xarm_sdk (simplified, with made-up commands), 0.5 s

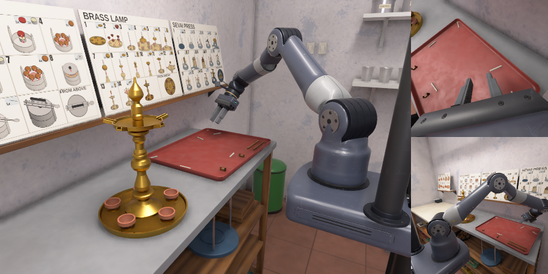R 606 -250 103, 30 56 -78, 88 -47 0, 34. Base. Camera 1 829 427, 49 -81 -31, -85 -52 0
arm.set_servo_cartesian([605.6, -249.9, 103.1, 179.9, -39.1, 62.2])
arm.set_gripper_position(260)
base.move(0.0, 0.0, 0.0)

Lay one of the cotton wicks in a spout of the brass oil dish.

arm.set_servo_cartesian([628.0, -351.2, 58.1, 179.6, -45.8, 51.4])
